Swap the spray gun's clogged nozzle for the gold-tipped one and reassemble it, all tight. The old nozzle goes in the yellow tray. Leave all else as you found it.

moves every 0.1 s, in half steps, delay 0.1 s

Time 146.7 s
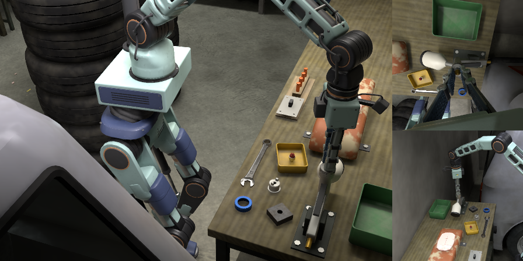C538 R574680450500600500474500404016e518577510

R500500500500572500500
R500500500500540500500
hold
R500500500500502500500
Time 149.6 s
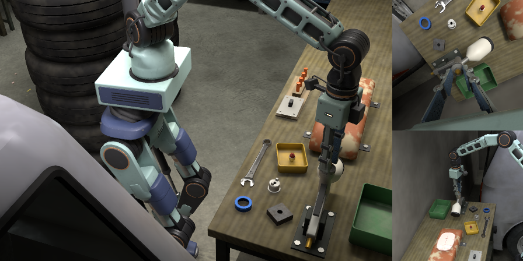C538 R574679450500600500546500589028e504578495

R499502499500390500500
R500500500500390500500
R500500500499390501500
R500500500499390501500e482516476
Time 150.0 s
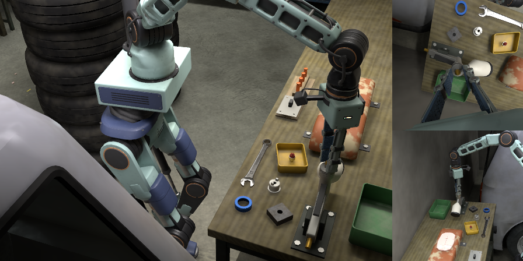C538 R574679450500600500466500594028e501580491

R500500500501390501500
R500500500501390501500
R500502500500390500500
R500500500499390501500
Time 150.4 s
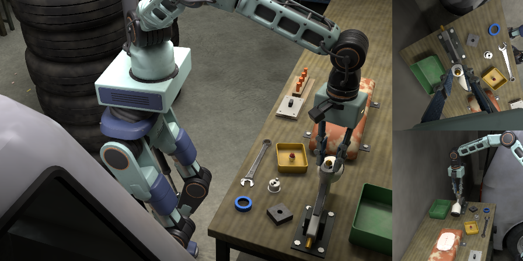C538 R574679450500600500408500539028e497584486

R500500500499388501500
R500500500500392500500e484518477
R500502500501390501500
R500502500501392501500
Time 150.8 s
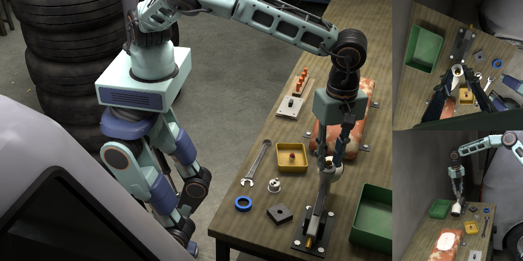C538 R574679450500600500409500458028e494588481

R501500501500410500500
R500498500500432500500
R500500500500460500500
hold
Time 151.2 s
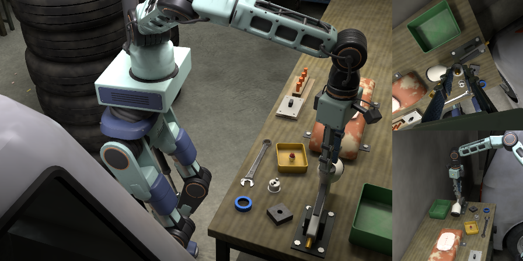C538 R574679450500600500442500418028e493590479

R500500500500498500500
R500500500500500500472
R500500500
hold
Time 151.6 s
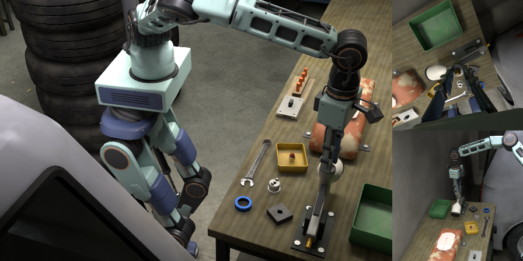C538 R574679450500600500443500418018e493590479

hold
hold
hold
R500500500500504500500
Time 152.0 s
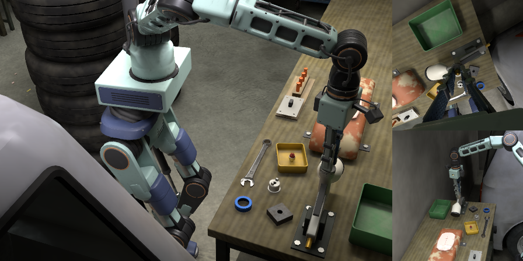C538 R574679450500600500443500418016e493590479

R500500500500528500500e500500500
R500500500500556500500
R500500500500582500500
R500500500500600500500
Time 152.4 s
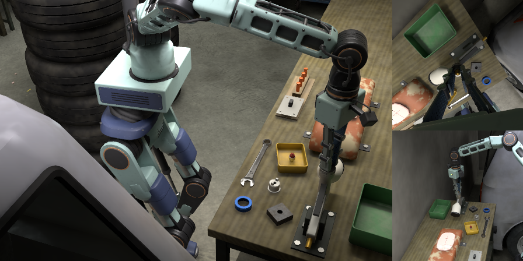C538 R574679450500600500416500445016e494589481

R500500500499608499500
R500500500499608499500
R500500500499610499500e510484516
R500500500499608499500
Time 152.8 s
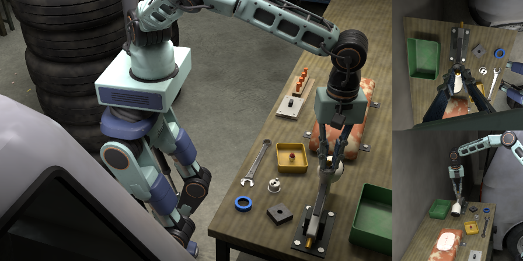C538 R574680450500600500403500524016e497585485

R500500500500608497500
R500500500500612497500
R500500500499610499500
R500500500500608500500
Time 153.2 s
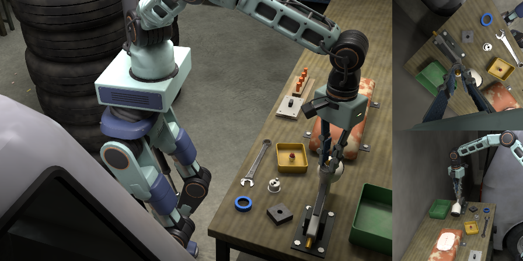C538 R574680450500600500451500587016e500581489

R500500500499610499500
R500500500499608499500
R500500500500610500500e514494517
R500500500500610500500
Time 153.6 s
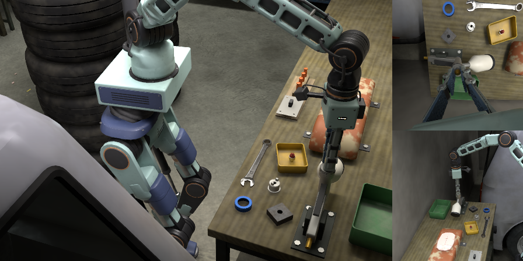C538 R574680450500600500531500595016e504579494

R500500500499610499500
R500500500499610499500
R500500500499610499500
R500500500499610499500
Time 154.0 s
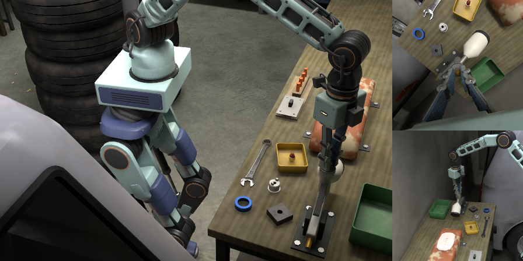C538 R574680450500600500591500542016e508578499

R500500500500610497500
R500500500500610497500e512496516
R500500500500610500500
R500500500500608500500
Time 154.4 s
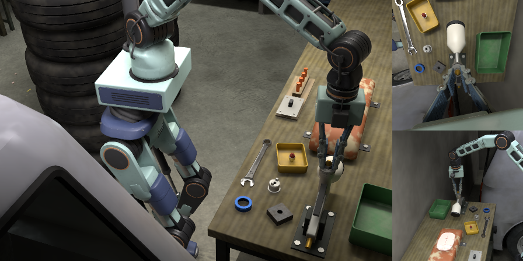C538 R574680450500600500592500461016e511577503

R500500500499610499500
R500500500499610499500
R500500500499610499500
R500500500499610499500e512498516
